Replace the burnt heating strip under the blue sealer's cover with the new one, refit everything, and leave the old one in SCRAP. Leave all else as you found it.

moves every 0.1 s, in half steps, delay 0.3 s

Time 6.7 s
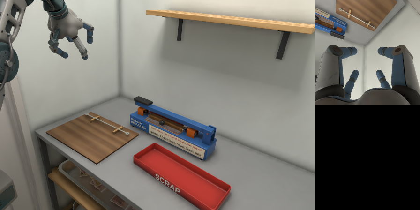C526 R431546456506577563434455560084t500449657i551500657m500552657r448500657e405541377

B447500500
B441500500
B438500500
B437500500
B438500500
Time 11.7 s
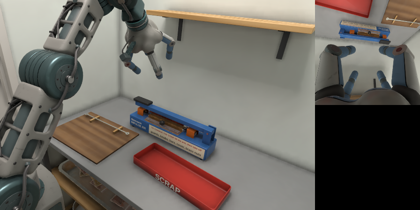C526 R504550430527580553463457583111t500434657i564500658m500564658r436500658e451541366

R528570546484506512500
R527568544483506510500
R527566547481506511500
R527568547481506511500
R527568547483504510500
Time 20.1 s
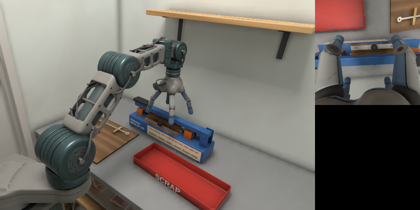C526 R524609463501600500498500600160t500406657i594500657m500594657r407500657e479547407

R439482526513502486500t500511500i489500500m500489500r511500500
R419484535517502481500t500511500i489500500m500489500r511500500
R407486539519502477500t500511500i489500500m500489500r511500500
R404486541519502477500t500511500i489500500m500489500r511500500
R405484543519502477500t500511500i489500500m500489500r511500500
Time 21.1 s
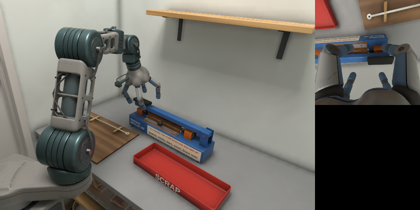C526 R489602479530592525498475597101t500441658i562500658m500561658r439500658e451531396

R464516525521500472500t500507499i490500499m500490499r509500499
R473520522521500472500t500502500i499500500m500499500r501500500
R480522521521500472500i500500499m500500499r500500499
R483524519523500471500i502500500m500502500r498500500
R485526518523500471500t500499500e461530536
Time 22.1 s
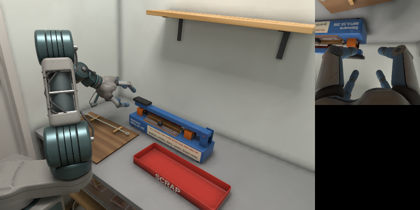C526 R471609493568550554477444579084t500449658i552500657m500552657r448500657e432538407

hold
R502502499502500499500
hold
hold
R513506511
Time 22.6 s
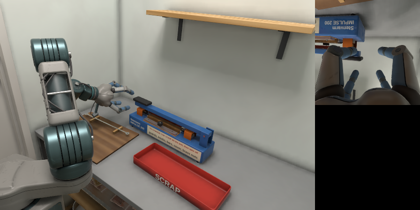C526 R470612494572535560469438572084t500448658i552500657m500552657r448500657e428543412

R527514524
R537520532
R538516534
R532494523506498503500
R521472513511496507500
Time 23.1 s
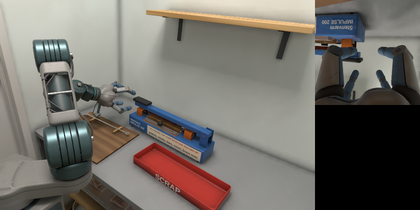C526 R474614497572535560470438572084t500448658i552500657m500552657r448500657e430545416

R514450501517494509500
R512434493519492510500
R523418480523492508500t500508499
R525424472524490509500
R532424468527492510500
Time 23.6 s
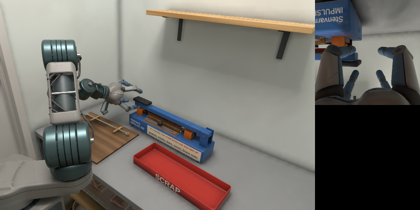C526 R480609502568534566471430565090t500442658i552500657m500552657r448500657e436541411

R538420462529492511500
R545416458532492512500
R547414457534494511500
R550412458536500512500
R550412458535506512500
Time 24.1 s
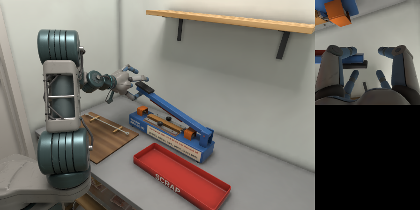C526 R488587494560522577475413543084t500448657i552500657m500552657r448500657e446532389

R550414458533510513500t500502500
R550414458533512513500
R551416457533514513500
R553420456531514514500
R557426454531514514500
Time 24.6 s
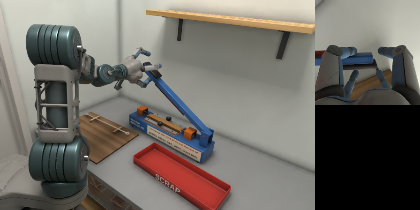C526 R501564483561503579487402514084t500448657i552500657m500552657r448500657e450528372

R561430449533512513500
R564434447533512513500
R569438443533514513500t500501501
R572444441533514513500
R575448441531512514500
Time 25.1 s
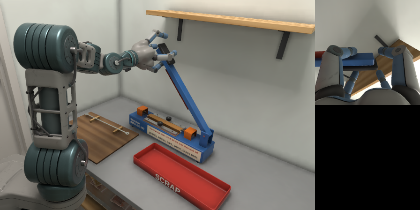C526 R516543470571490570501401484083t500449657i552500657m500552657r448500657e450527363

R578454439531512514500t500501500
R582462437531512514500
R584470436528512514500
R584474436528512514500t500500499
R584480434528512516500
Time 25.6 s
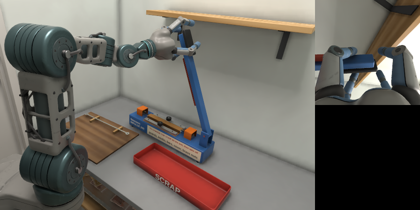C526 R537529454580481557511411455083t500449658i552500657m500552657r448500657e451527358

R584488434526512517500
R585494431523512519500e519508496
R585500431520510523500e523508496
R582506433520510523500e523506496
R577512440518508524500
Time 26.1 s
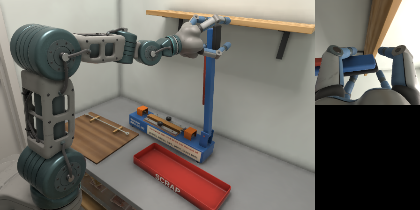C526 R560523436589481542517428433084t500449657i552500657m500552657r448500657e454528358

R565518449516506521500
R556516452514504517500
R546514463511504515500
R534510471507504512500
R519508485504502507500
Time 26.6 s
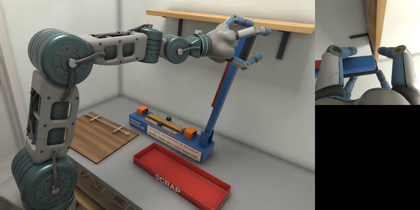C526 R580526419594494533524445420084t500449657i552500657m500552657r448500657e461529357

hold
hold
hold
hold
hold
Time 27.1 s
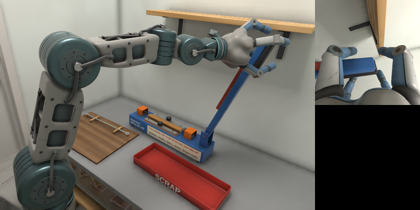C526 R587528414595499531526451417084t500449657i552500657m500552657r448500657e463530357

R481498495
R459500489
R434504480497500502500
R420512481489500504500
R422526492472498511500
R431540505458496519500
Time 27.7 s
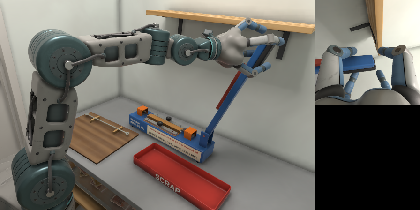C526 R578529411595500531527451417084t500449657i552500657m500552657r448500657e456528353

R439548514452494520500
R443550516450492521500
R444548515451490523500
R445548517451488523500
R445550517451486523500
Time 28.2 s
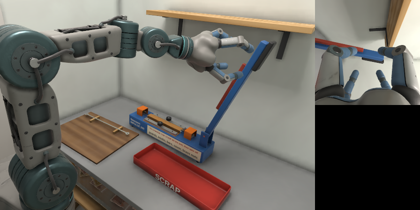C526 R560539412592524531538430440084t500449657i552500657m500552657r448500657e446527346

R445550517453482522500
R449550520454480524500
R455554521457478525500
R468562529458478526500
R482566533459476525500
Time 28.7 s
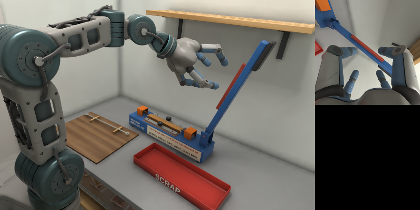C526 R545553416580554526559422481084t500449657i552500657m500552657r448500657e447527349

R498572540462476526500
R506576543465476527500
R511578544466474529500
R514578545467474528500e558526582
R514578545470472528500
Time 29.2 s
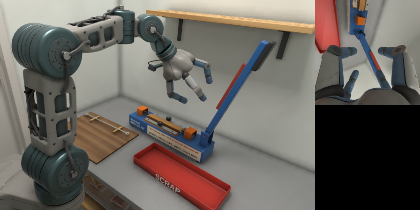C526 R541572425559579517576438522084t500449657i552500657m500552657r448500657e455527364

R513580543473470529500
R512578546475470528500
R512578546476470530500
R514578545478470531500
R515574542480472530500
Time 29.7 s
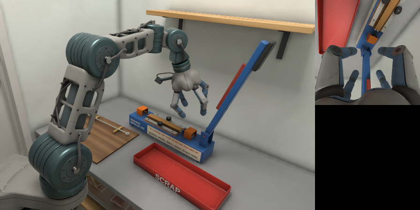C526 R543594437532595505577471556084t500449657i552500657m500552657r448500657e471536387

R509558532485476522500
R505540525490484515500
R504518507495492507500
R501506502
hold
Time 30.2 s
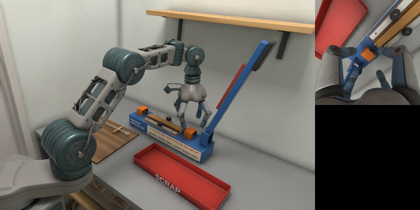C526 R546611446508599494565499576084t500449657i552500657m500552657r448500657e483548411

R501500497
hold
hold
Rt500506500i494500500m500494500r506500500
Rt500512500i488500500m500488500r512500500
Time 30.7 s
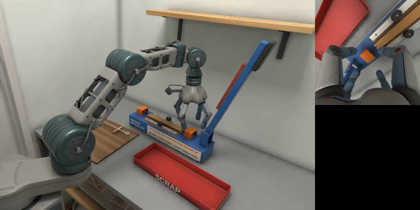C526 R546612446507600494564500576084t500449657i552500657m500552657r448500657e483549413

Rt500512500i488500500m500488500r512500500
Rt500505499i492500498m500492498r508500498
Rt500519493i470500489m500470489r530500489
Rt500506499i491500498m500491498r509500498
Rt500517494i476500490m500476490r524500490
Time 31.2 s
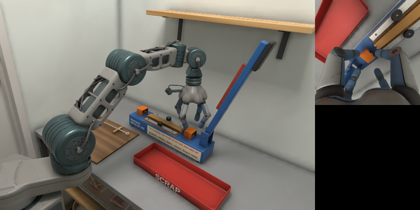C526 R546612446508600494564500576060t500461657i540500657m500540657r460500657e483549413

Rt500491504i513500505m500513505r487500505
R500502500
R502512499
R502524496
R504532495
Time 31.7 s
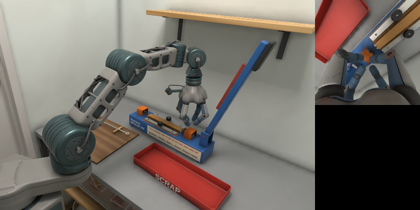C526 R546612446508600494564500576044t500466656i530500655m500530655r470500655e483549412

R503534498e515520473
R500532500e512522477
R500528500
R500516500
hold
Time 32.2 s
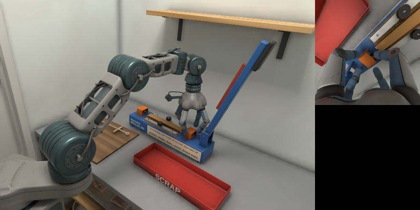C526 R546620446508599493564500576055t500462658i537500657m500537657r463500657e486552407

hold
hold
Rt500512500i489500500m500489500r511500500
hold
Rt500513500i488500500m500488500r512500500
Rt500502499i495500500m500495500r505500500
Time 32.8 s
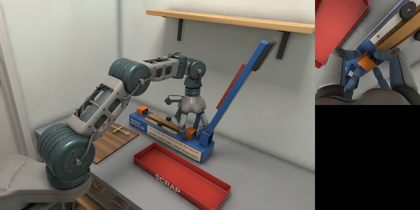C526 R546622446507600494564500576055t500463658i537500657m500537657r463500657e487554405

Rt500517491i479500489m500475487r522500489
Rt500533479i460500470m500454467r542500469
Rt500542469i450500453m500444448r552500451
Rt500541471i452500455m500445450r551500453
Ri453500456
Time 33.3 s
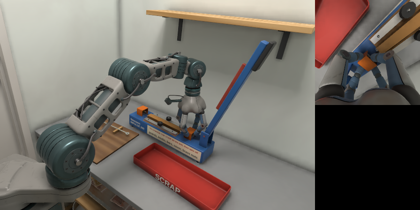C526 R546623446507600494565500576037t500472657i523500656m500528658r475500657e487554405

Ri454500457
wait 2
R500490500
R500480500
R498478501
R501478502t500540473i455500459
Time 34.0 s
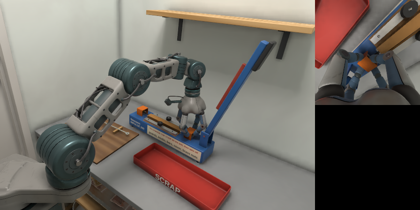C526 R546623446508599494564500576035t500473656i520500655m500527657r476500656e487553405

R500476500
R499474498
R499474498
R500476500
R498484501
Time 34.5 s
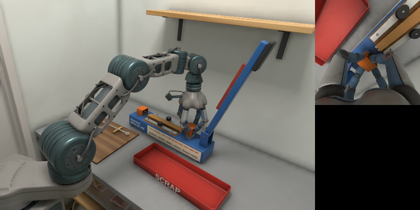C526 R546616446507600494564500577035t500473656i520500655m500527657r476500656e485551408

hold
hold
hold
Ri455500460m499446449r550500452
R492500498
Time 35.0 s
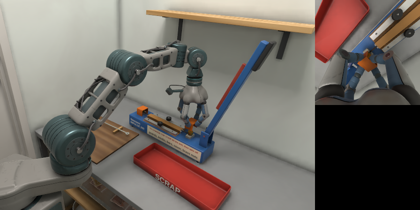C526 R546612446507600494564500577035t500473656i520500655m500527657r476500656e484549412

R476502491
R453506478501502502500
R429508469504502502500e474478402
R413512464505502504500e462470397
R403514463
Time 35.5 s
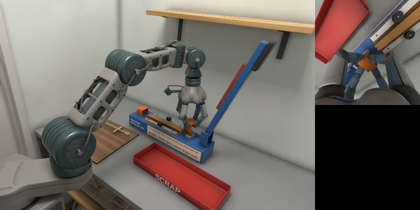C526 R543613445508599493565500576035t500473656i520500655m500527656r476500656e482547404

R401516464503500505500
R403516463504500507500m499446449
R403516463504502507500i456500461m499446449
R403518463503502505500m499446449
R403518463503502505500m499446449
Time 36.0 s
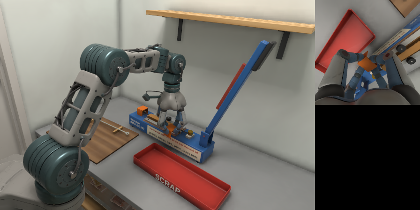C526 R519617435506600496566500576035t500473656i520500655m500527656r476500656e470538382

R404518460m499446449
R405518462503500505500m499445449
R405518462503500505500m498445449
R422528468m498445449
R450546480502502503500m498445449
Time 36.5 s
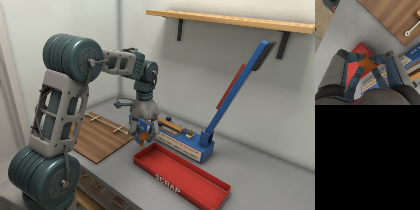C526 R493622425503600498567499574035t500473656i520500655m500527656r476500656e457531366

R476556491m498445449
R491554496499500503500i456500462m498445449e504514516
R497542499m498445449
R500528500m498445449
R501518502m498445449
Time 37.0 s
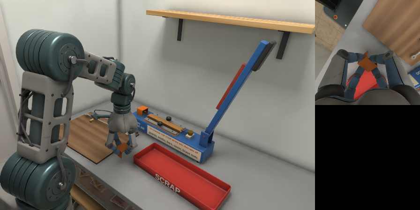C526 R478633420501600500567500574035t500473656i520500655m500527656r476500656e453531363

R500516500m498445448r551500451
R500510500m498445448
Rm498445448
R502504499m498446449
Rm498446449
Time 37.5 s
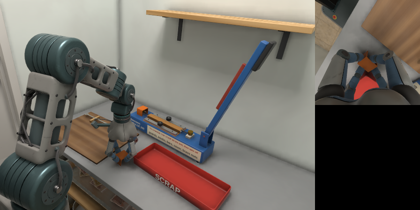C526 R478639420500600500567500574035t500473656i520500655m500527656r476500656e454532366

Rt499539474i456500463m498445449
Rt500522490i475500485m498466480r531500480
Rt500500501i500500499m500500501r499500500
Rt500498500i502500500m500502500r498500500
Rt500496500i503500500m500504500r496500500
Rt500493499i511500500m500507499r490500500
Rt500491500i513500501m500509500r489500500
